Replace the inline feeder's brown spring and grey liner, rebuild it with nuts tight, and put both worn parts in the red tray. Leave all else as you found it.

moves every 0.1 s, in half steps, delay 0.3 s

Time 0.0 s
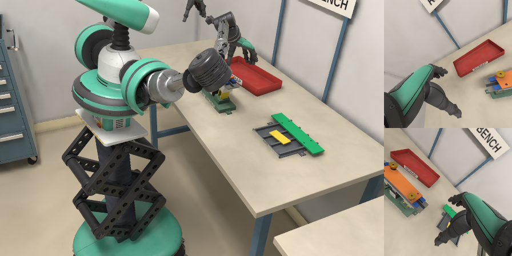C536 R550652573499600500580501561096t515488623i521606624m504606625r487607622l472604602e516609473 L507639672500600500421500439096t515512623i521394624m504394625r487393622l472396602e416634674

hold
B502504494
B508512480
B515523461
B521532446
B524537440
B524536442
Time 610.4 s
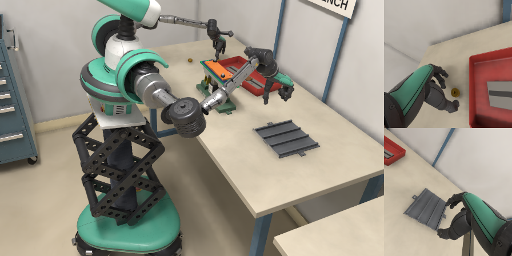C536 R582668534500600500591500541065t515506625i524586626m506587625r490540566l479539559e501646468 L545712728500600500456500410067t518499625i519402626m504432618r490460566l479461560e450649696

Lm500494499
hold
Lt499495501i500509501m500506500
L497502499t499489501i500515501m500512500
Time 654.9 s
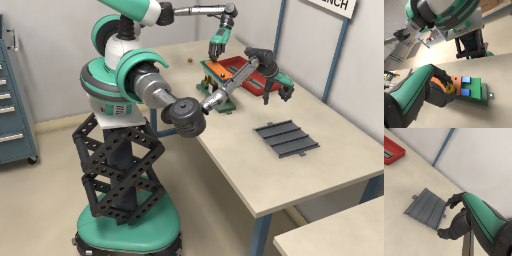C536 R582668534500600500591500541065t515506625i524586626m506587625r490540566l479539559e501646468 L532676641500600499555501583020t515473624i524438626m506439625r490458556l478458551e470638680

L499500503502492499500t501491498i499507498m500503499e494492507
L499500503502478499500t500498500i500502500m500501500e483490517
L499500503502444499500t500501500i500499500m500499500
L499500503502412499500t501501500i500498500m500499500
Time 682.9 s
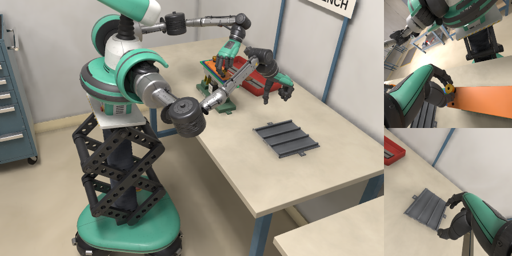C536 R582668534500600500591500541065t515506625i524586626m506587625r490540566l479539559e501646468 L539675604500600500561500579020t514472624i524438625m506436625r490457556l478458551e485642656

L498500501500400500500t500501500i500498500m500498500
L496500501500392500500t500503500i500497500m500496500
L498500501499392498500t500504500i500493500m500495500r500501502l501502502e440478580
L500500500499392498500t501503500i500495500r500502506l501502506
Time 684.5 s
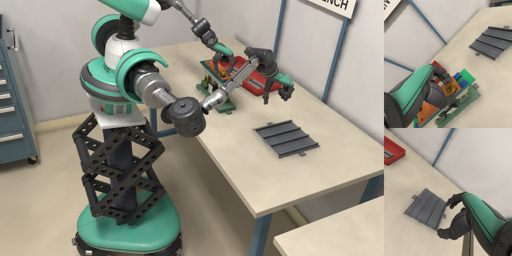C536 R582668534500600500591500541065t515506625i524586626m506587625r490540566l479539559e501646468 L539675604500600499405500468033t515477624i524429626m506429626r490459565l478461559e470614668

L499500496501390502500e554564427
L497502499501390502500e541554427
L497502499501400502500e518510421
L497500499501424502500e504488430
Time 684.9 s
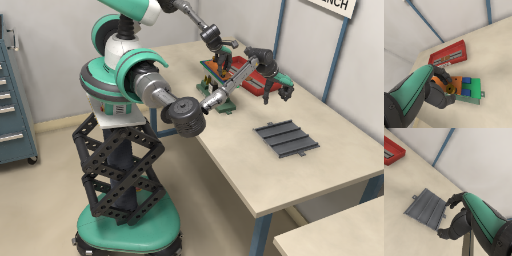C536 R582668534500600500591500541065t515506625i524586626m506587625r490540566l479539559e501646468 L540674604501600499454500411033t515477624i524429626m506429626r490460566l478461560e478614650

L497496497500452500500e496484455
L497498499500478500500
hold
L501500502
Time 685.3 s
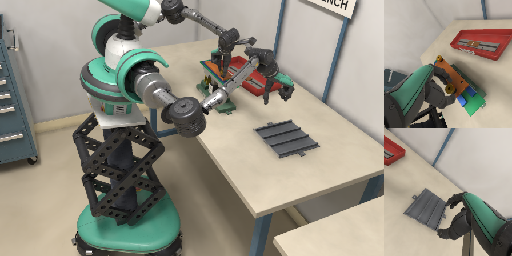C536 R582668534500600500591500541065t515506625i524586626m506587625r490540566l479539559e501646468 L540675604500600500521500402033t515477624i524429626m506429626r490460566l478461560e484619636

hold
hold
Lt500498500i500503500m500503500
L500500500498502501500t500495500i500506500m500506500
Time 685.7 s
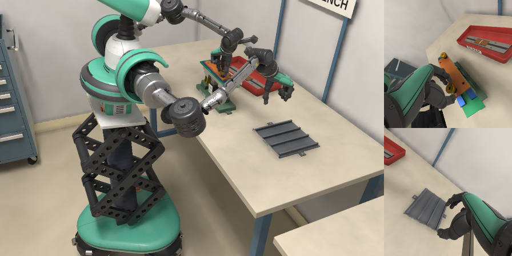C536 R582668534500600500591500541065t515506625i524586626m506587625r490540566l479539559e501646468 L539675604500600500531500405033t515477624i524429626m506429626r490460566l478461560e483618633

Li500506500
L501500502500504500500t500496500i499506500m500506500
L499500503500508500500t500499500i499506500m500506500
L498500501500514500500t500501500i500501500m500506500
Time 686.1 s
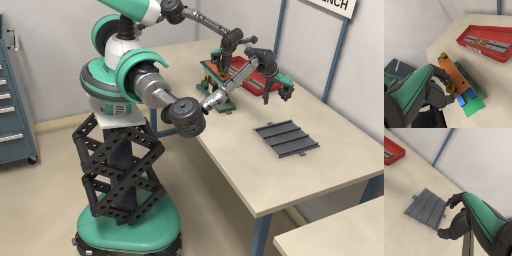C536 R582668534500600500591500541065t515506625i524586626m506587625r490540566l479539559e501646468 L539675604500600500530500405026t515474624i524433626m506433626r490460566l478461560e483619633

L500500500500524500500t500497499i500503499m500501499e499504522
L500500500501538502500t500490498i499504498m500502498r500500499l501500499e503512531
L500500500501564502500t501486497i499507498m500504497r500500497l501500497e498512554
L500500500500588500500t500488497e490504572
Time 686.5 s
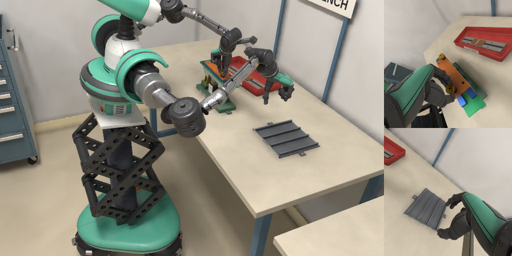C536 R582668534500600500591500541065t515506625i524586626m506587625r490540566l479539559e501646468 L539675604500600500523500403023t515475625i524436626m506438626r490460566l478461560e483618635

L500498500499600498500r500500497l501500497e476486579
L500500500500604500500t501488497i499507498m500505498r500500497l501500497
L500500500500604500500
L500498500500604500500r500500497l500500498
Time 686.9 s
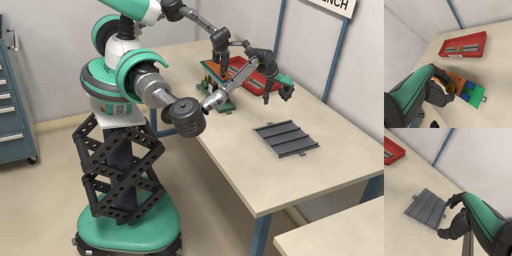C536 R582668534500600500591500541065t515506625i524586626m506587625r490540566l479539559e501646468 L539675604499600500473500404020t515472624i524437626m506437625r490460563l479461557e482620645

L498500501500604500500r500499497l500500498
L498500501501604502500
L498500501501604502500e459534579
L498500501498604501500t500488497r500499498l500499499
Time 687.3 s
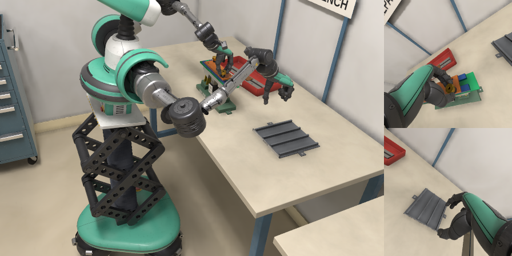C536 R582668534500600500591500541065t515506625i524586626m506587625r490540566l479539559e501646468 L539675604500600500415500448020t515472624i524437626m506437625r490460560l479461554e476618662

L498500501498606501500e468542557
L498498501499606503500
L498498501499604503500i498508498r499499499l500499499
L498498501498604501500
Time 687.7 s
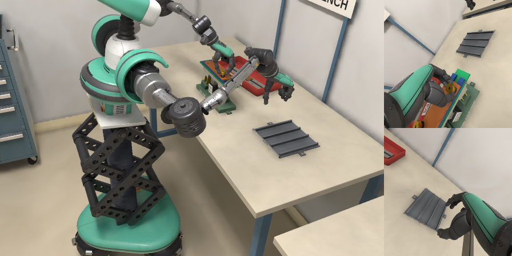C536 R582668534500600500591500541065t515506625i524586626m506587625r490540566l479539559e501646468 L539675604500600501402500519020t516472624i524437626m506437625r490459557l479460552e468625678

L498498501498604501500
L498498501499606503500
L498498501499606503500e549534448
L497498499499606503500
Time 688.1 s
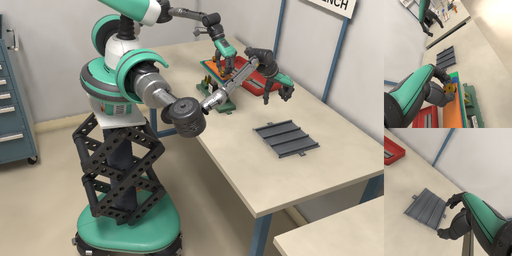C536 R582668534500600500591500541065t515506625i524586626m506587625r490540566l479539559e501646468 L539675604501600501441500580020t516471624i524436626m506437625r490458556l478459551e467636683

L497498499500606500500e554498421
L498498501500602500500
L498498501500584500500
L498498501500560500500
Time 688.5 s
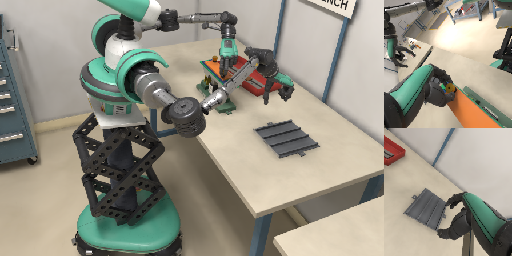C536 R582668534500600500591500541065t515506625i524586626m506587625r490540566l479539559e501646468 L539675604500600500511500599020t515471624i524436626m506436625r490458556l478459551e476644673

L498498501502532499500
L498498501502512499500
hold
hold
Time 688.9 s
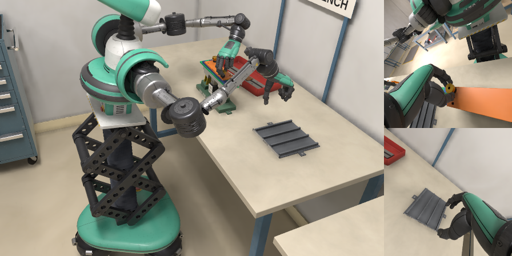C536 R582668534500600500591500541065t515506625i524586626m506587625r490540566l479539559e501646468 L539675604500600499560500580020t515471624i523436626m506437625r490458556l478459551e484643658

L498496501500492500500t500492498i499506498m500505498r500499500l500499500
L498496501501478502500t500497499i500502499m500502499l500499500e491494522
L499496503501446502500t500501500i500499500m500499500r500501500l500501500
L499496503502412499500t501501500i500498500m500499500r500501500l500501500
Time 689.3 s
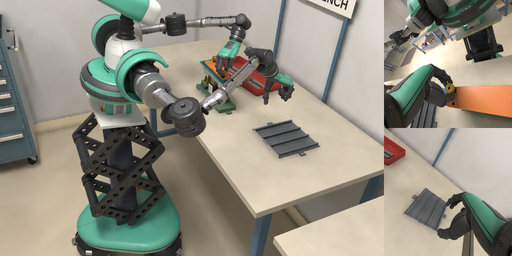C536 R582668534500600500591500541065t515506625i524586626m506587625r490540566l479539559e501646468 L539675604500600500562500579020t515472624i523436626m506437625r490458556l478459551e485643656

L499496503499394498500t501502500i500498500m500498500e444498597
L498500501499390498500t501502500i500498500m500498500
L498500501499390498500t500505500i499493500m500495500r500500501l501500501
L499502498497390499500t500503500m500495499r500501502l501502503e444456557
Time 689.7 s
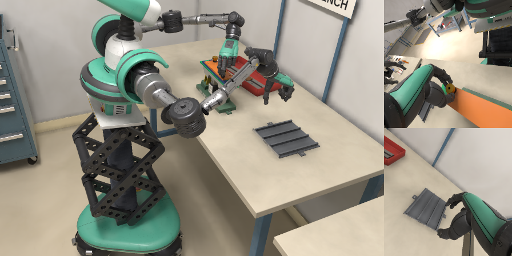C536 R582668534500600500591500541065t515506625i524586626m506587625r490540566l479539559e501646468 L539675604500600501521499598024t514473624i524434626m506434626r490459556l478459551e481643666

L499500498497392499500i500496499r500501506l501501505
L500500500497394499500i501500499m500499499r500501504
L498498501499396498500r500500503l500500502
L500498500500396500500i500501500m500501500r500500502l500500502
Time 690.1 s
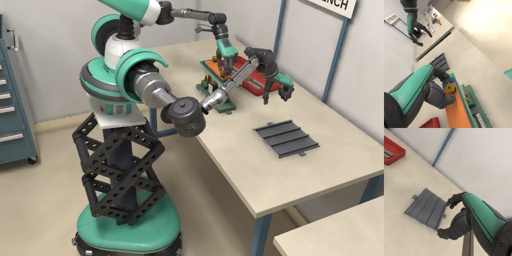C536 R582668534500600500591500541065t515506625i524586626m506587625r490540566l479539559e501646468 L539675604499600501447499585033t515477624i523428626m506429625r490459558l478460553e469638681

L499498498500394500500r500500502e511434455
L502500499500392500500r500500502
L502500499499390498500r500500502l501500502
L500500500502390499500r500500502e540462413
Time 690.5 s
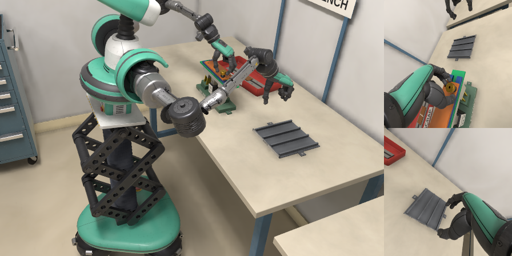C536 R582668534500600500591500541065t515506625i524586626m506587625r490540566l479539559e501646468 L539675604499600500404499527033t515477624i524429625m506429625r490460562l478461557e465625681

L500500500502390499500r500500502
L499498498501390502500
L499500498501388502500
L499500498501390502500e548536416
